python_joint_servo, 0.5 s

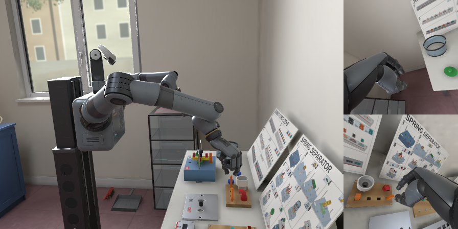R joints 113 75 -123 92 -101 56 -101, 622 -315 129, -1 0 -100, 81 -58 0, 3, tips 17 32 123, 25 61 125, 6 44 75, -13 40 67. L joints 119 119 -110 127 -101 66 -131, 461 329 213, 0 1 -100, -96 -27 0, 21, tips 17 -28 123, 25 -66 125, 6 -66 125, -13 -40 67. Torso joints 580. Base. Camera 479 -1294 573, -7 97 -22, 100 6 -5
right.servo_j([1.974, 1.302, -2.144, 1.610, -1.766, 0.975, -1.756])
right.gripper.move(0.003)
right.move_thumb(0.017, 0.032, 0.123)
right.move_index(0.025, 0.061, 0.125)
right.move_middle(0.006, 0.044, 0.075)
right.move_ring(-0.013, 0.040, 0.067)
left.servo_j([2.074, 2.076, -1.923, 2.209, -1.769, 1.152, -2.295])
left.gripper.move(0.021)
left.move_thumb(0.017, -0.028, 0.123)
left.move_index(0.025, -0.066, 0.125)
left.move_middle(0.006, -0.066, 0.125)
left.move_ring(-0.013, -0.040, 0.067)
torso.move(0.580)
base.move(0.000, 0.000, 0.000)

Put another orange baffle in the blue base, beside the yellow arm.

right.servo_j([1.906, 1.278, -2.155, 1.586, -1.814, 0.911, -1.712])
right.move_thumb(0.016, 0.033, 0.124)
right.move_index(0.024, 0.061, 0.125)
right.move_ring(-0.013, 0.040, 0.066)
left.servo_j([2.075, 2.075, -1.923, 2.209, -1.770, 1.153, -2.294])
left.move_index(0.026, -0.066, 0.125)
left.move_middle(0.006, -0.067, 0.125)
